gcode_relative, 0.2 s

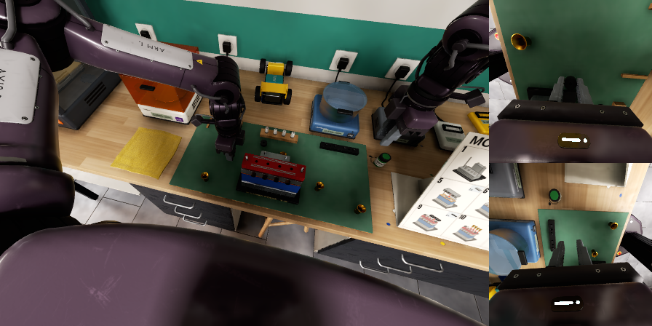R 531 -266 945, 0 0 -100, -99 -13 0, 24. L 461 147 816, 0 0 -100, 100 0 0, 24. Base. Camera 122 16 1360, 49 13 -86, 24 -97 0

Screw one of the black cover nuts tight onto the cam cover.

T2 G91 G1 X-0.8 Y-0.4 Z39.1 A0.0 B0.0 C0.0 S15.2
